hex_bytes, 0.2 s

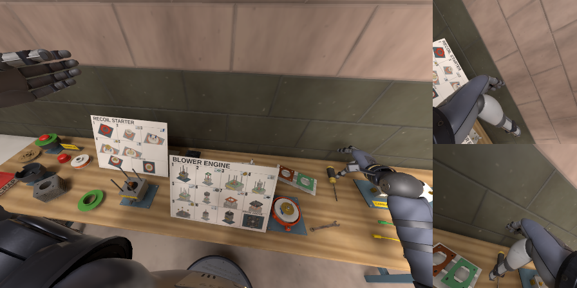R 520 495 360, 0 91 41, 37 -38 85, 96, tips 15 -12 123, 21 106 124, 4 106 125, -13 107 122, -28 104 102. L -286 79 289, 85 -7 52, 49 -25 -84, 96, tips 15 12 123, 21 -106 124, 4 -106 125, -13 -107 122, -28 -104 102. Base. Camera 1557, 0 72 69, 100 0 0

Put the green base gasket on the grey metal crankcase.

82A7468249348D7890000800800800800800800800800800800800800800800800800800800800800800000800800800800800800800800800800800800800800800800800800
